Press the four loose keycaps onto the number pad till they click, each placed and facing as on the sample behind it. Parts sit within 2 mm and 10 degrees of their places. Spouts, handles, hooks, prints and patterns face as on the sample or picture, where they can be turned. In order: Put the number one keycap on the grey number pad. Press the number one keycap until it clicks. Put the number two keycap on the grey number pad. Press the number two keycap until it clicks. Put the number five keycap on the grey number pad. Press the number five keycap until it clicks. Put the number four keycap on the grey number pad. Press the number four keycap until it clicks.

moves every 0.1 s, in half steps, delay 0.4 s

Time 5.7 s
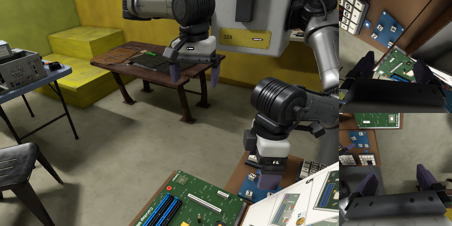C532 R507564386501600498409501541094e466523458 L540601341498600499488499401094e606586381

hold
B499500497
B497500490
B495500480
B492500469
B490500459
B487500450
B484499442
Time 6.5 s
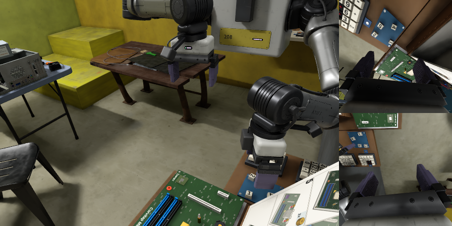C532 R505564388501600498410501543094e466523459 L537601342498600499486499401094e605586381

B482497435
B481496429
B479496424
B478495420
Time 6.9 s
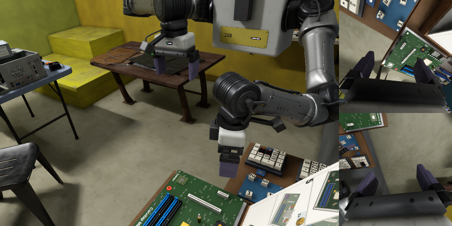C532 R493564402500600498416501554094e464523476 L520601353498600500474499404094e593586382

B478493418
B478491417
B479490417
B480489419
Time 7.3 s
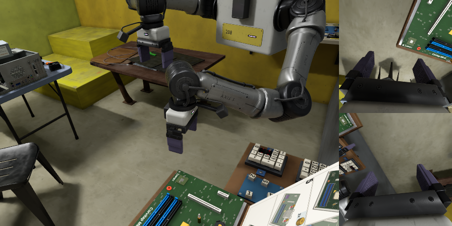C532 R477564430500600498429501571094e465523507 L493601377498600500454499411094e572586389

B482488422
B483488427
B485488432
B488489439
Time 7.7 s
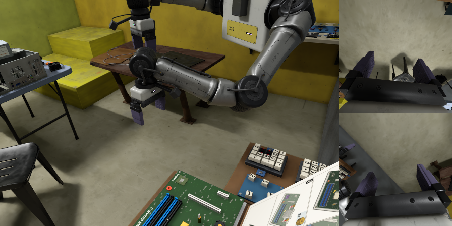C532 R466564467500600498448501586094e472523544 L468601412498600501434499425094e547586404

B490490446
B492492455
B494493465
B496495475
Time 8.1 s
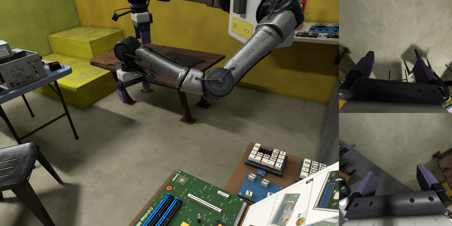C532 R462564502499600498467501595094e485523577 L453601447498600501420499441094e528586424

B498497485
hold
hold
hold
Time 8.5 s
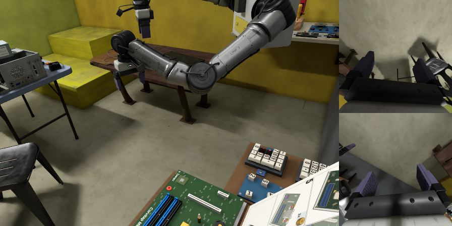C532 R462564523499600498479501598094e495523596 L446601469498600501413499451094e517586438

hold
hold
hold
hold
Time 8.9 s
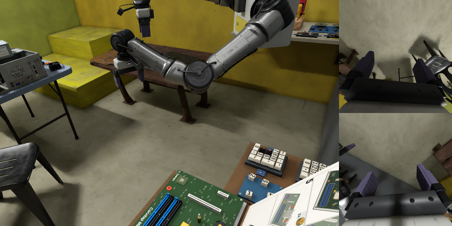C532 R462564525499600498481501598094e497523600 L445601472498600501412499452094e515586441

L509500491500502500460
L520502482497506500460e514502473
L538504466496510502460e528502446
L554504450494514501500e542502427
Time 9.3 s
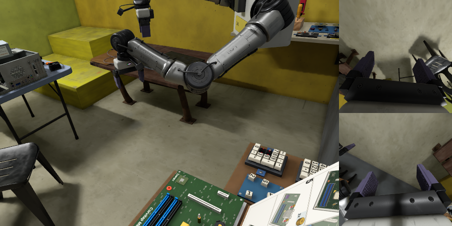C532 R462564525499600499481501598094e497523599 L445601472498600502412499452094e515586441

L570504434492518501500e555488404
L579504429492522501500e567468386
L584506425492522501500e574448381
L584506425493522500460e577440390
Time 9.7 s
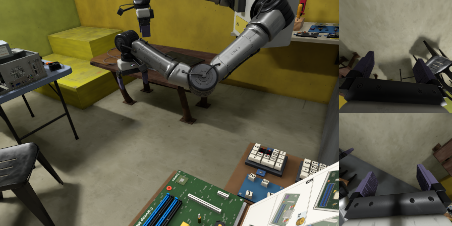C532 R462564525499600499481501598094e497523599 L451602467497600500410497457094e518587436

L584506425493522500460e583450406
L584506425491522499460e589464421
L586506426491522499467e593464431
L583504426491522499500
